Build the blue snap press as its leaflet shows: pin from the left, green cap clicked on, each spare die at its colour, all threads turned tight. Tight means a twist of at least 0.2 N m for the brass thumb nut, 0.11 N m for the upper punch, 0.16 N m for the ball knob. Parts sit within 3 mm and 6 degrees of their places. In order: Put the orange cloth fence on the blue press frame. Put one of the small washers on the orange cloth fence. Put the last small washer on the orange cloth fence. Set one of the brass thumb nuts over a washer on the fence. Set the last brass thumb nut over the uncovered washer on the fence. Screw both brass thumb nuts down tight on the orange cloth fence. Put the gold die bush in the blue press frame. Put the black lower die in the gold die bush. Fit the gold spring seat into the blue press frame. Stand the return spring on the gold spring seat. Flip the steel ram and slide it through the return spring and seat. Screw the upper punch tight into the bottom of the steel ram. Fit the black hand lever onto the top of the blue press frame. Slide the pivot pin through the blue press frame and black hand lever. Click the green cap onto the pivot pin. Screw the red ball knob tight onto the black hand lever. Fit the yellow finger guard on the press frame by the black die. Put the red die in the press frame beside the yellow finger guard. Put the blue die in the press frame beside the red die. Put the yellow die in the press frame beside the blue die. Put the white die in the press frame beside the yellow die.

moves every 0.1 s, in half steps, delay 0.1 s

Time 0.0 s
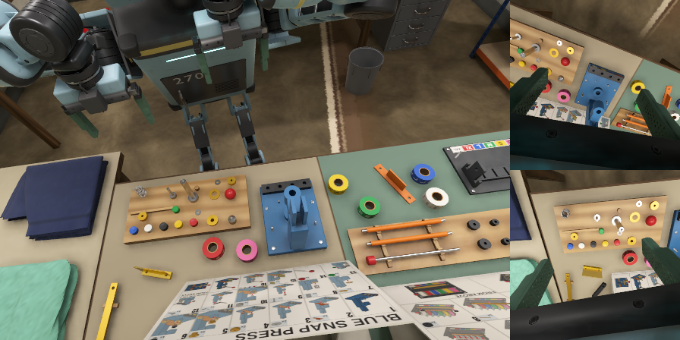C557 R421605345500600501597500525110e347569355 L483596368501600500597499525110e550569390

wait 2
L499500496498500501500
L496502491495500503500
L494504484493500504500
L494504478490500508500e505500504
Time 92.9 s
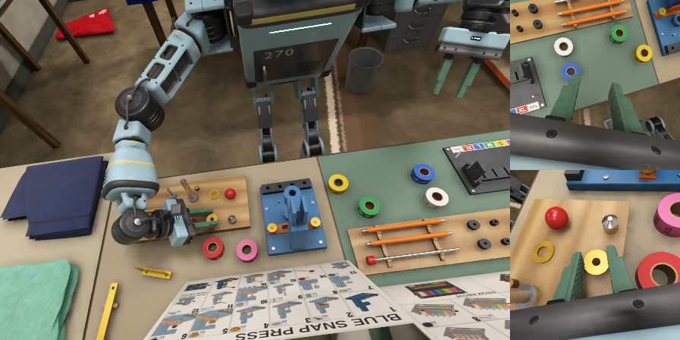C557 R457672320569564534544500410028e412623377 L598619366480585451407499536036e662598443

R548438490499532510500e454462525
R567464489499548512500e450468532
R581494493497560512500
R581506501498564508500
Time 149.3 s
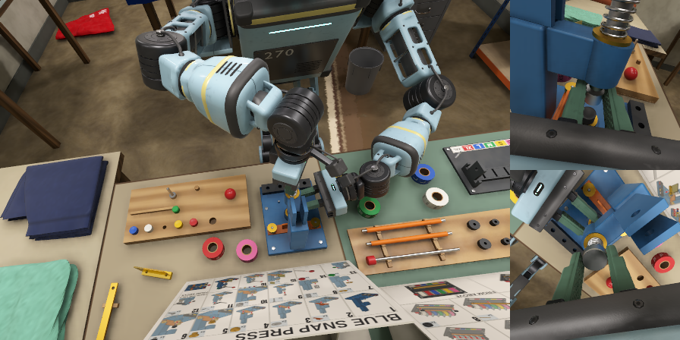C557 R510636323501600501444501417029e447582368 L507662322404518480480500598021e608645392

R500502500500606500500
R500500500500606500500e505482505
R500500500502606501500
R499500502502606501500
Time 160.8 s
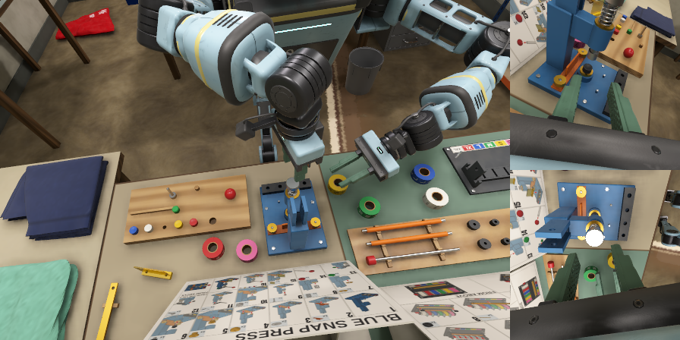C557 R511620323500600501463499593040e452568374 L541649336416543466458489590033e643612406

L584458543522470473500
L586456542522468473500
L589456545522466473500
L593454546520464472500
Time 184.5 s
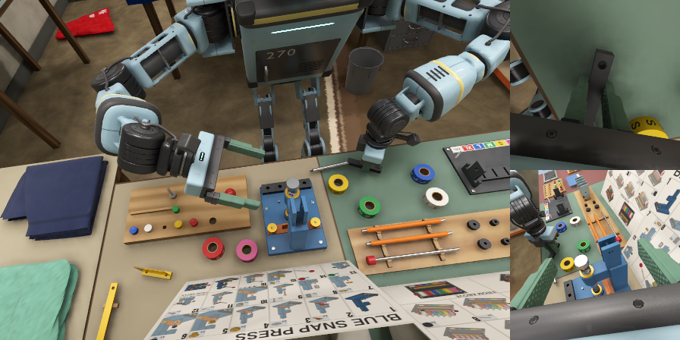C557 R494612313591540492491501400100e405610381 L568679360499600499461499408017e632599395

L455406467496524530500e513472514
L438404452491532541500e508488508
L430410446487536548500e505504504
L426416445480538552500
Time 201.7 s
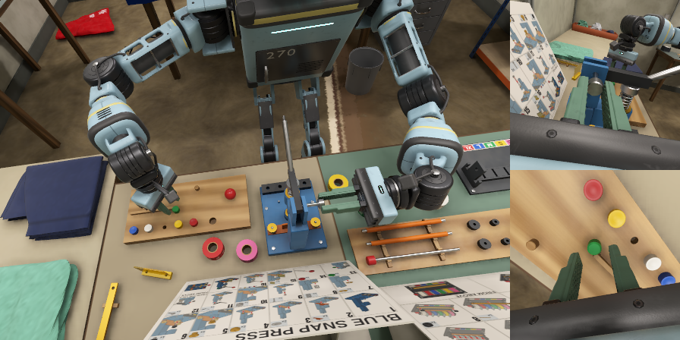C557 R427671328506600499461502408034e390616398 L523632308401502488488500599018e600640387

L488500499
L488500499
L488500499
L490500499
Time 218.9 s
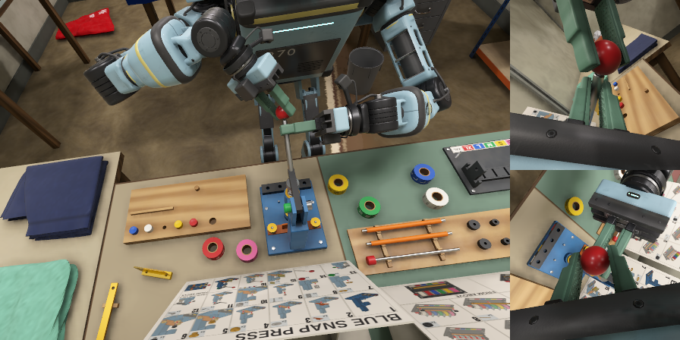C557 R508614354559577474567436462031e406602381 L504617346401500487492582557011e612651397

hold
hold
R499498502
R500500500500500500510
R500500500500500500506
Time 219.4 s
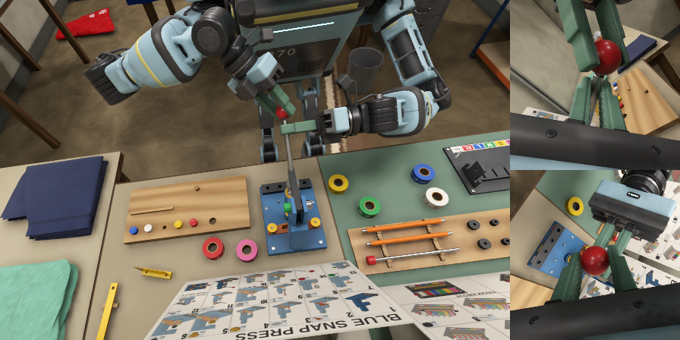C557 R508614354559577474566436461040e406602381 L504617346401500487492582556011e612651397

R501502502
R511518513499496504500
R517528521498496506500
R498512508501498504500
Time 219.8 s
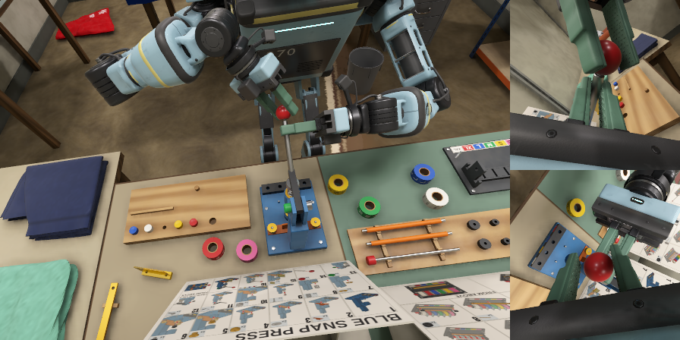C557 R510616357558577474568437463038e407603380 L504618346401500487493583556011e612651397

R472490488
R457474476
R460472473
R483474477
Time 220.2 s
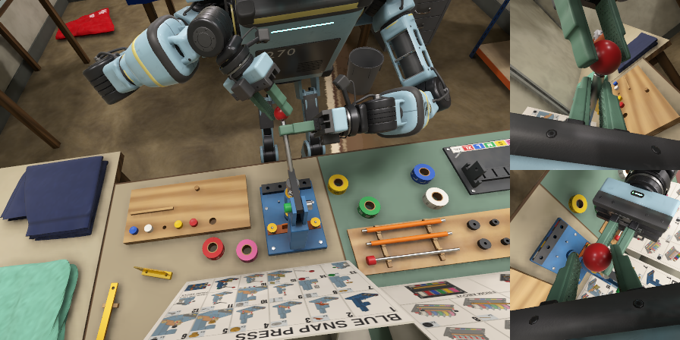C557 R504612353558578475569437463038e404602382 L504618346401500487493582556011e611651397

R511480484
R531498502 L502500499
R537518516
R543528524e521500485
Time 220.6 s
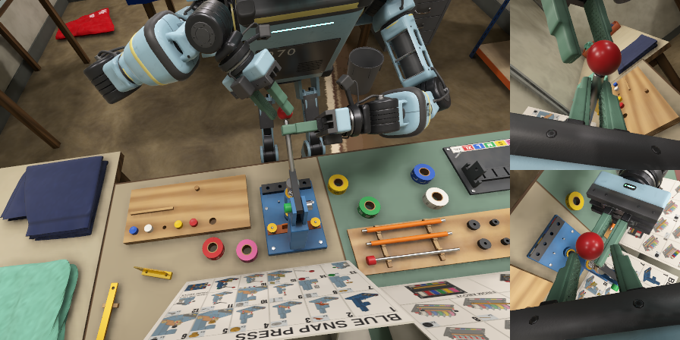C557 R508612353557579476570439463038e408601379 L505617346401499487492582557011e612652397

R539528523e516500488 L494502498499500498500
R518526519
R490520514
R470500496
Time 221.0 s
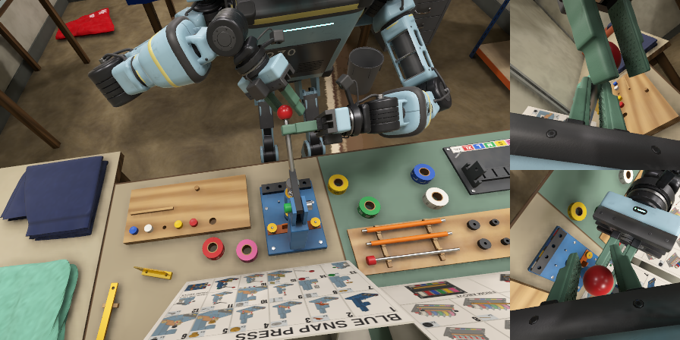C557 R512617357557578475569438463038e408602379 L505617346401500487493582556011e612651397

R461482483
R455474473500500500500
R459472474
R483476479
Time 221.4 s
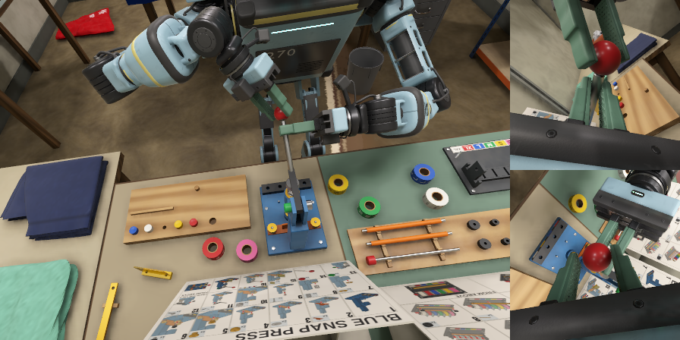C557 R504612353558578475569437464038e404602382 L504618346401500488493582556011e611651397

R510480486
R531498500
R539518517
R543528524
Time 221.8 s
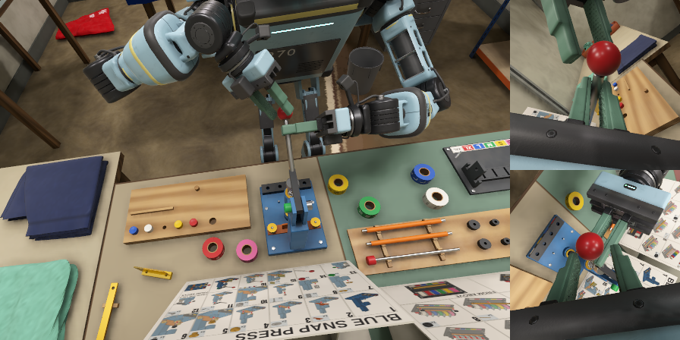C557 R508612353557579475570438463038e408601380 L505617346401499488492582557011e612652397

R541530524
R518526519
R491520512
R468502497
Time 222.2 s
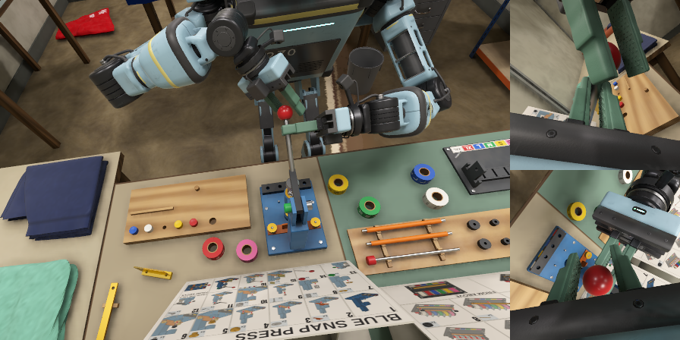C557 R512617357557578475569438463038e409603379 L505617346401500487493582557011e612651397

R461484483e473492522
R457474474
R461474475
R483476479
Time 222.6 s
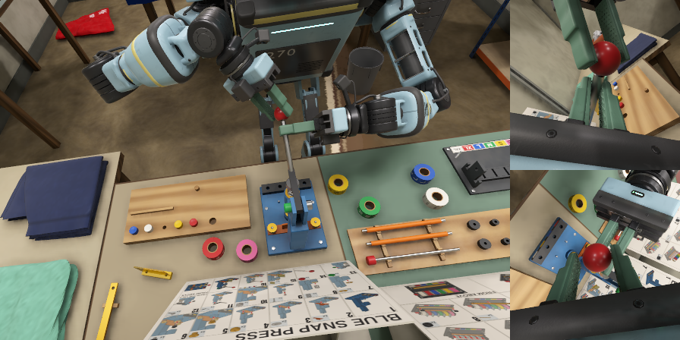C557 R504612353558578475569437464038e404602382 L504618346401500488493583556011e611651397

R509480484
R531498500
R539518517
R543530524
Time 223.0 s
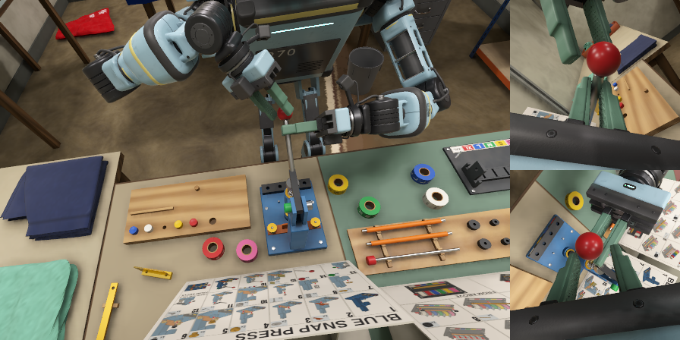C557 R508612353557579475570438463038e408601380 L505617346401499488492582557011e612652397

R539530523
R518526519
R492520514
R469502498
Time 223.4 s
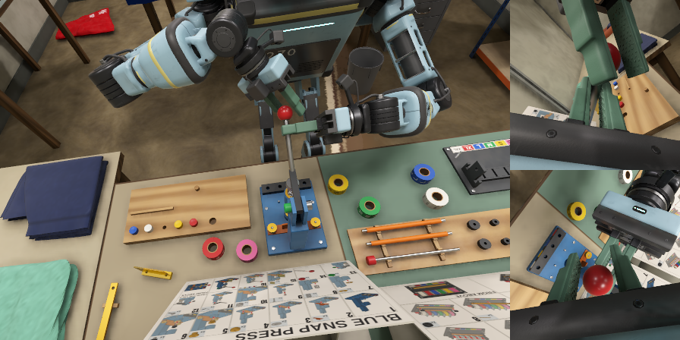C557 R512617357557578475569438463038e409603379 L505617346401500487493582556011e612651397

R459484483
R455474473
R457474474
R473486484
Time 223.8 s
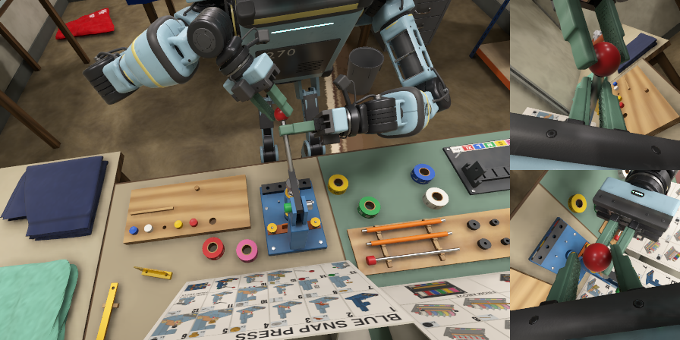C557 R504612353558578475569437464038e404602382 L504618346401500488493583556011e611651397

R487496494
hold
hold
R510492492
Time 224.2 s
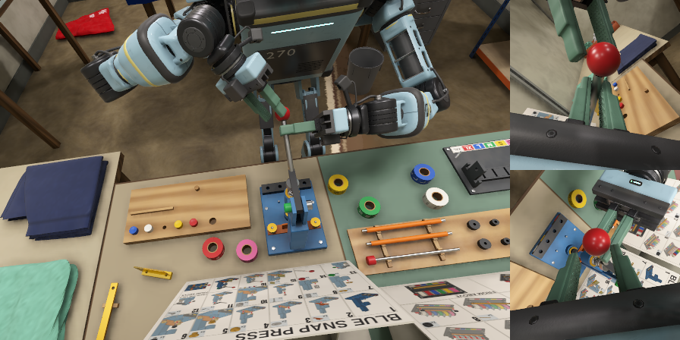C557 R502612352558578475569437463038e403602383 L504618346401500488493582556011e611652397

R523486490e521480485
R532500503e521486485
R538518519
R543528524
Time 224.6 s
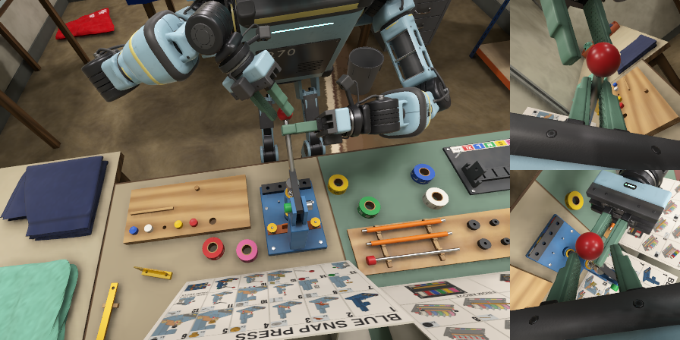C557 R508612353557579475570438463038e407600380 L505617346401499488492582557011e612652397

R539526523
R517526521
R492520514
R469502498
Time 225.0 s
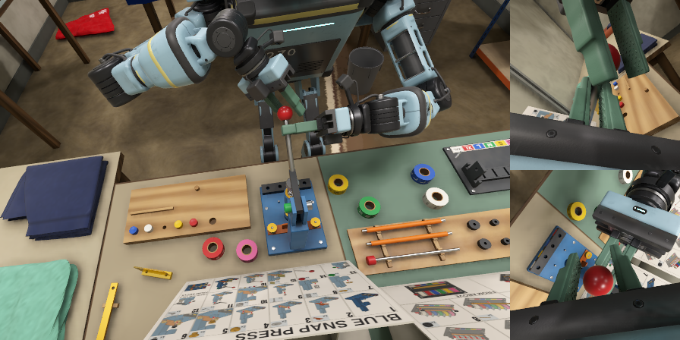C557 R512617357557578475569438463038e408602379 L505617346401500487493582557011e612651397

R460482481
R455474473
R460474473
R483476479
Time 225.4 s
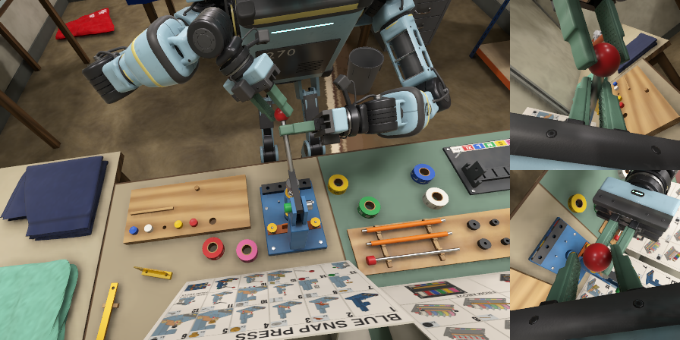C557 R504612352558578475569437464038e404602382 L504618346401500488493582556011e611651397

R508482486
R531498500
R539518517
R543528524
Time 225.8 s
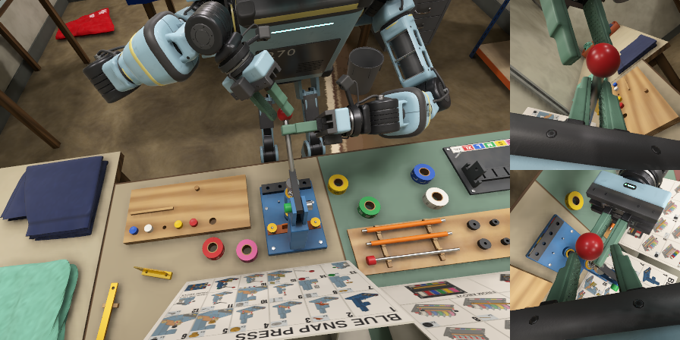C557 R508612353557579475570438463038e408601380 L505617346401499488492582557011e612652397

R541530524
R518526519e502502499
R490520514
R469502498
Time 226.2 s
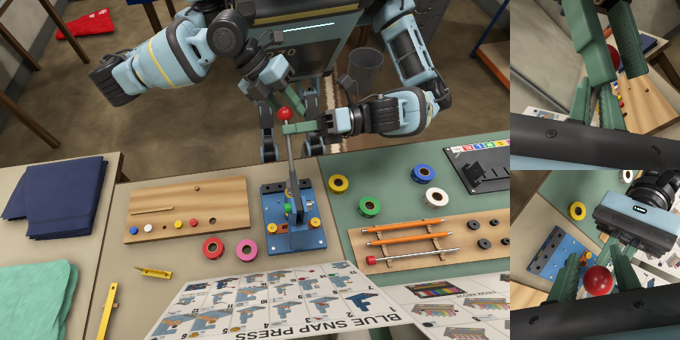C557 R512617357557578475569438463038e408602379 L505617346401500487493582557011e612651397

R461484483
R455474473
R460474473
R483476479
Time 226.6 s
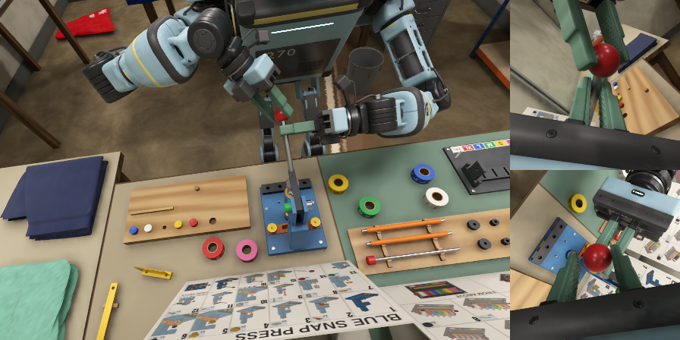C557 R504613352558578475569437464038e404602383 L504618346401500488493582556011e611651397

R508480486
R531498500
R535518516499498502505
R521522516499490512500
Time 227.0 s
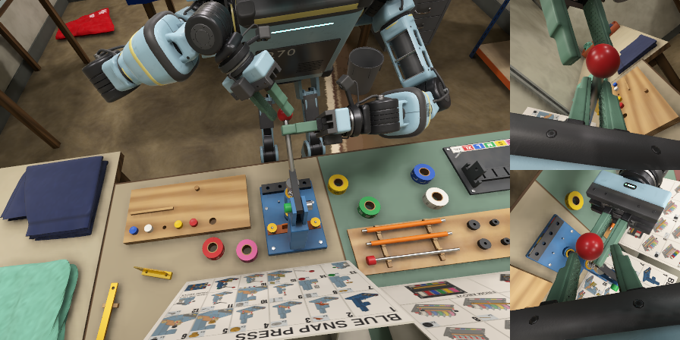C557 R508612352557579476570438464043e407601380 L505617346401499488492582557011e612652397

R500518508498484524500
R493508504497480528500
R495504503497480528500
R498502499497488518500
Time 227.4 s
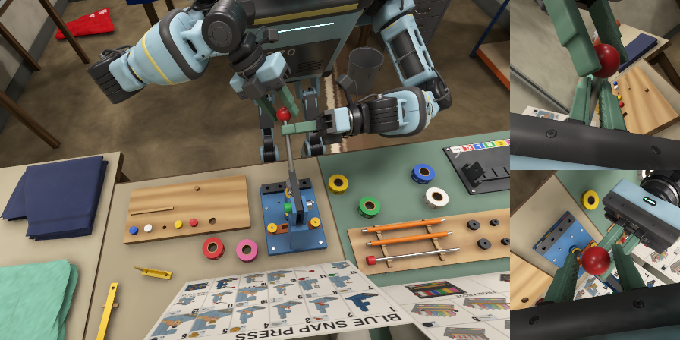C557 R508614354544588481585452476042e414597376 L505617346401500487493582557011e612651397

R499500498500496506480
R498500499
hold
hold
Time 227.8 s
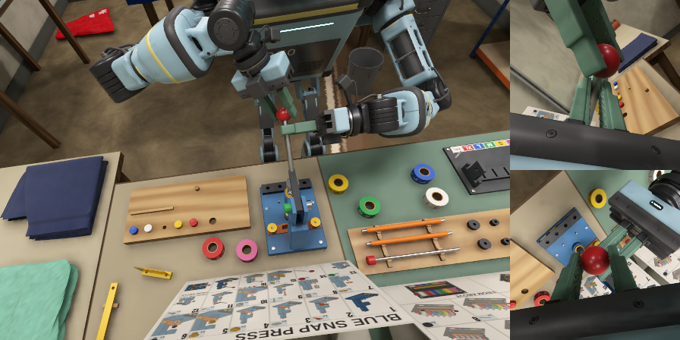C557 R508614354542589482586455478032e415596375 L505617346401500487493582556011e612651397

R500500500501502498500
R500500500501508490500
R500500500501516480500
R502500501503524468500e460522524
R502498499506532456500
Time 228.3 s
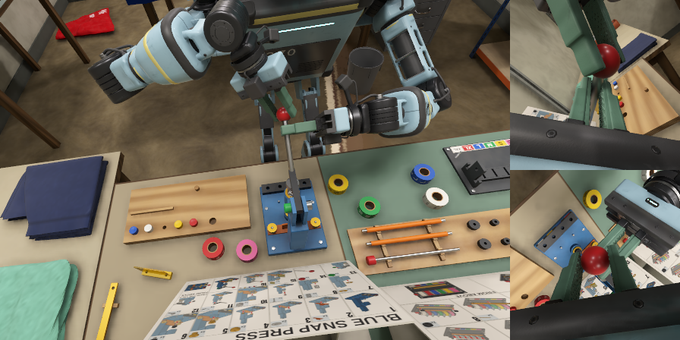C557 R508614354549584479579446471031e409600378 L505618346401500487493582556011e612651397

R502498499507534450500
R502498499507534452500
R502496499505528460500
R501496498504522470500
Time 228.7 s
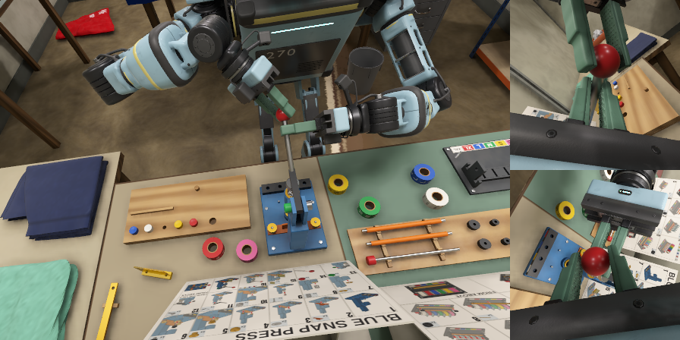C557 R508614353568566468549426453032e400607386 L504618346401500487493582556011e612651397

R500498500503512482500
R500498500
hold
hold
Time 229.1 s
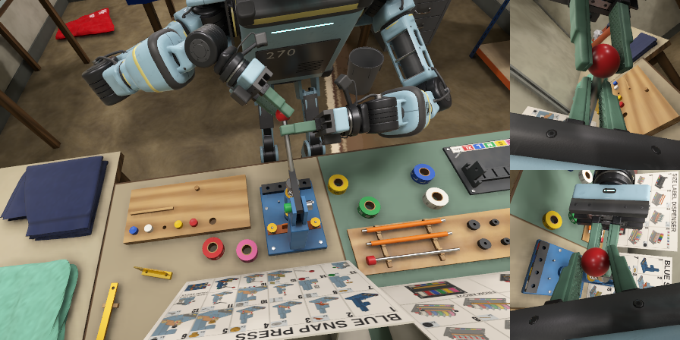C557 R509614353572560464539423449031e398608387 L504617346401500487493582556011e612651397

R500498500501502498515 L501500498500500500517
hold
hold
hold
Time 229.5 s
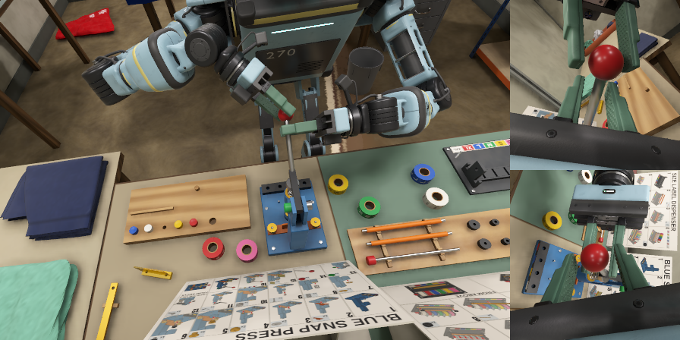C557 R509613353572559463538423449046e398608387 L505617345401500487493582556028e612651397

R495494505 L499500502
R484484514
R467476514500500500523
R451474505
